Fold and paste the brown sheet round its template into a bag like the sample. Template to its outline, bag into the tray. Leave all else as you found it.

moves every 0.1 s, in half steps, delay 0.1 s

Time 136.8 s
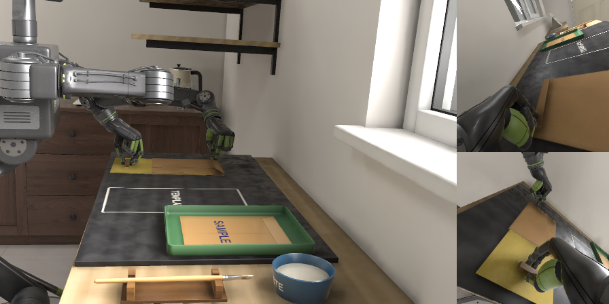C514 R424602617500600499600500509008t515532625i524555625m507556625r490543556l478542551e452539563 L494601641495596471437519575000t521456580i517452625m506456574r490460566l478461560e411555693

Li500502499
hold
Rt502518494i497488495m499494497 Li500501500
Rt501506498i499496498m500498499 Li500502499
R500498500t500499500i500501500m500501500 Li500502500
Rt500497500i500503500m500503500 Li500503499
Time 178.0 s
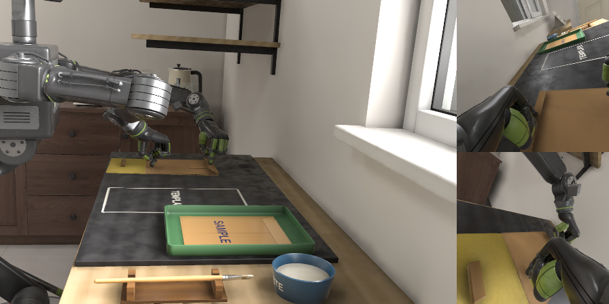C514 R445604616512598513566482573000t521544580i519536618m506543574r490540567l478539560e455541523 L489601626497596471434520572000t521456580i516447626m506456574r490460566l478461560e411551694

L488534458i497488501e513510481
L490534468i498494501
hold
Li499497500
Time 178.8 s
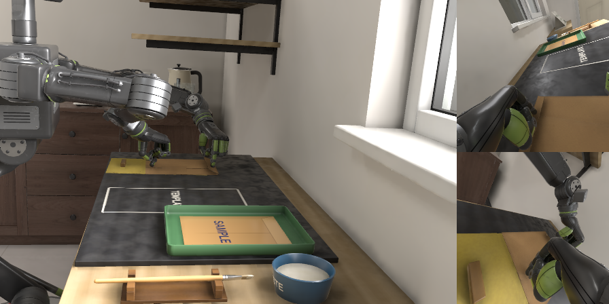C514 R445604616512598513566482573000t521544580i520536618m506543574r490540567l478539560e455541523 L489601621498596471433521572000t521456580i515440627m506456574r490460566l478461560e413551692

L489534462i500504499
L493532463i500503499
Ri497516508 L493532463
L493532463i500501500
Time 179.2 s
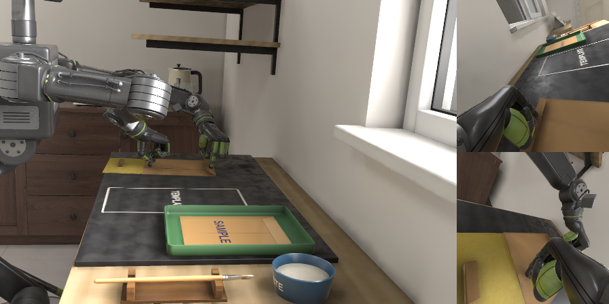C514 R445604616512598513566483573000t521544580i520532616m506543574r490540567l478539560e455541523 L490601615498596471434520572000t521456580i517449625m506456574r490460566l478461560e415550689

L492532461i500502500
Ri496518509 L491532463i500502499
L489532470i500501499
Ri496519509
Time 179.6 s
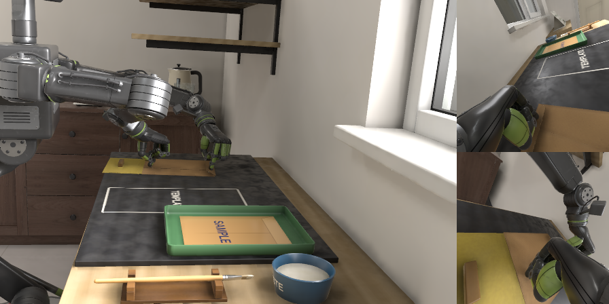C514 R445604616511599513566483573000t521544580i520532616m506543574r490540567l478539560e455541523 L491601610497596471434520572000t521456580i517454624m506456574r490460566l478461560e417550686

Li499497501
Ri496520509 Li499496501
Ri495521510 L486530490i500501500
L492516492i499498501
Ri495522510 L499502498i500504499e506492493
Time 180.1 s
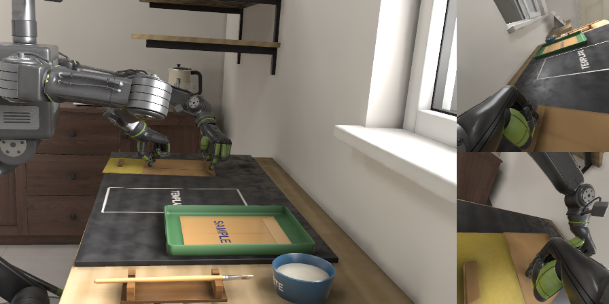C514 R445604616511599513566483573000t521544580i520533616m506543574r490540567l478539560e455541523 L491601609497596471434520572000t521456580i517453623m506456574r490460566l478461560e418550685

L504494509i500502499
Ri495522510 L507486527500500500500i501504498
Ri495522510 L504486547503492490500i501503499
L496494557503484480500i500499501
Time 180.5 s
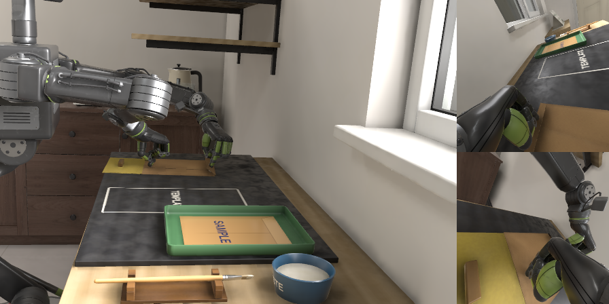C514 R445604616511599513566483573000t521544580i520533616m506543574r490540567l478539560e455541523 L492599613496596472434518573000t521456580i518456622m506456574r490460566l478461560e418549686

L490498562504480476500i499497502
L489498565505478474500i499496502e456470559
Ri495523510 L492498564505478474500e458464551
L491500558502482478500e463474540
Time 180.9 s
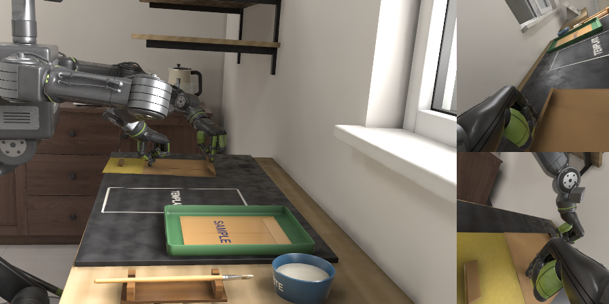C514 R445604616511599513566483573000t521544580i520533616m506543574r490540567l478539560e455541523 L491599627518596477428529563000t521456580i517453624m506456574r490460566l478461560e409544698

L493500535501490488500e475486524
L497500512501496496500
hold
hold
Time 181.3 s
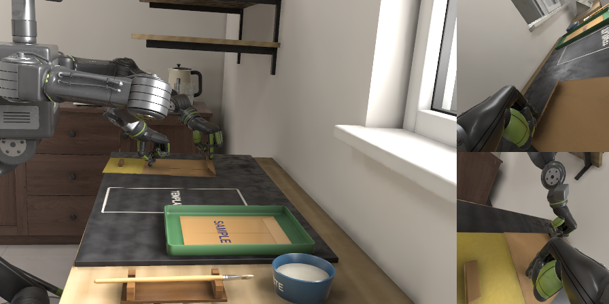C514 R445604616511599513566483573000t521544580i520534616m506543574r490540567l478539560e455541523 L490598633527594479426534558000t521456580i517452625m506456574r490460566l478461560e403541704

L490504506
L481508510
L483514508
L493518502
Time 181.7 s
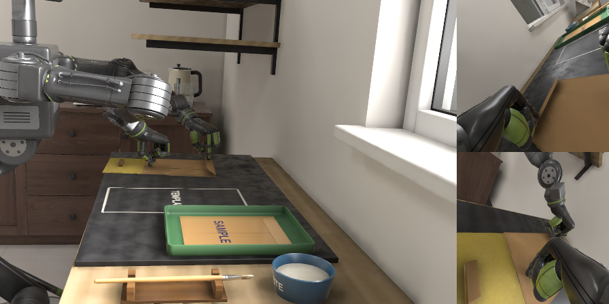C514 R445604616511599513566483573000t521544580i520534616m506543574r490540567l478539560e455541523 L487599635527594479426534558000t521456580i517452625m506456574r490460566l478461560e402541706

L498516499
Ri495522510
Li500502499
hold
R505518495 Li500503499
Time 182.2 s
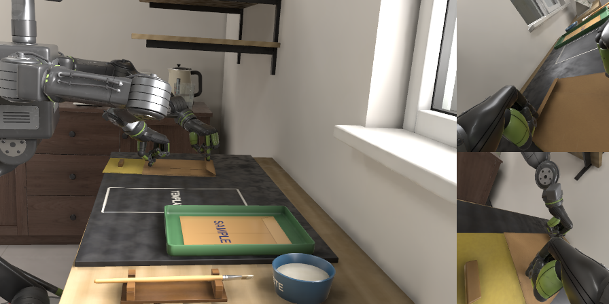C514 R445604616511598513566483573000t521544580i520534616m506543574r490540567l478539560e455541523 L487600635528594479426535558000t521456580i517451625m506456574r490460566l478461560e401543706

R505496497e501490502
R511472499e502472501
R545468495505502495500i497516506e496476476 Li501504499
R580474488509504490500i499502501e492488452
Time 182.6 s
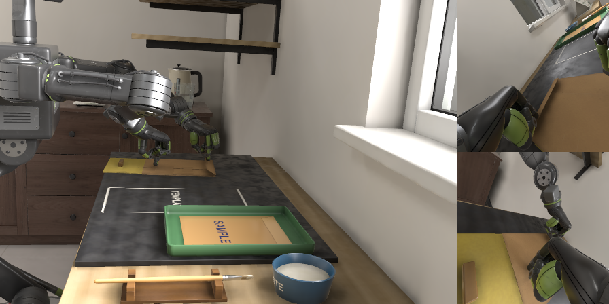C514 R446601616511599512566484573000t521544580i516553625m506543574r490540567l478539560e455538523 L487600635528594478426535558000t521456580i517452625m506456574r490460566l478461560e401543706

R602484481511504488500i500497500e487498447
R605492478511504488500e486502451
R605494478511504488500i501494499e488502460 Li500502499
R600498481511504488500i501494498e491506471
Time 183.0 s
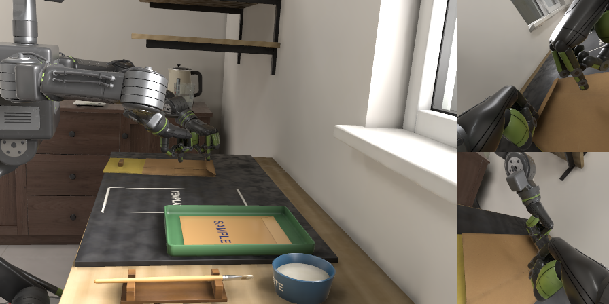C514 R463598613517597518567475570000t521544580i516555626m506543574r490540567l478539560e452537513 L487600635528594479426535558000t521456580i518453624m506456574r490460566l478461560e401543706

R584510489e495514488 Li500501500
R561520495503502497500e500518500
R533514500i500499500
R508506500i500499500
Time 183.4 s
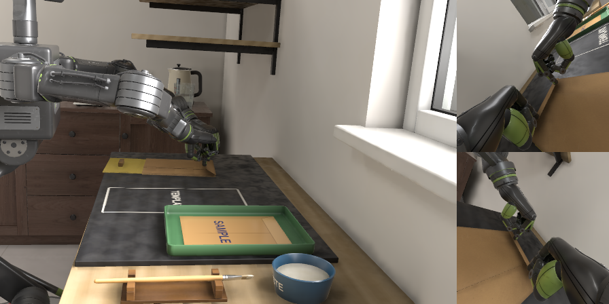C514 R484599611523594523567467567000t521544580i517548624m506543574r490540567l478539560e451538509 L487600635528594479426535558000t521456580i517453624m506456574r490460566l478461560e401543706

hold
Ri500501500 Li500501500
hold
R496506499 L496516501
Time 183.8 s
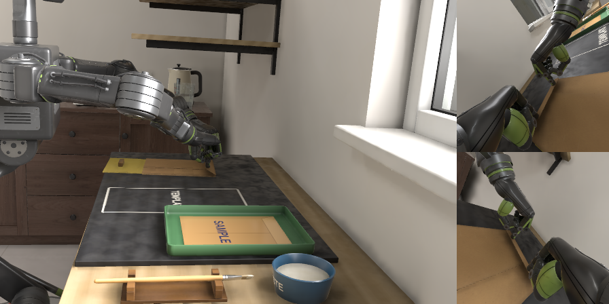C514 R486600611524594524567466566000t521544580i517547624m506543574r490540567l478539560e451539510 L487600635528594479426535558000t521456580i517452625m506456574r490460566l478461560e401543706

R496512499500500500500 L494520500
R496516499i499503501 L494526500
R494520498 L494530500
R494524498 L492532500
